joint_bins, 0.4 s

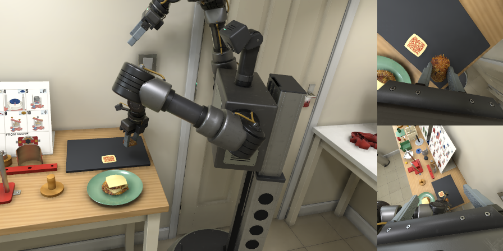R joints 163 1 -105 84 -77 36 168, 466 -10 514, 62 4 -78, 10 -100 2, 110. L joints 114 3 -108 111 -61 5 -20, 463 -8 83, 16 -13 -98, -63 -78 0, 36. Torso joints 676. Base. Camera 302 1105 778, -6 -88 -47, -99 0 11

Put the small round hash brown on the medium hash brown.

128 128 128 128 128 128 128 255 131 175 117 161 131 113 117 82 128 128 128 128
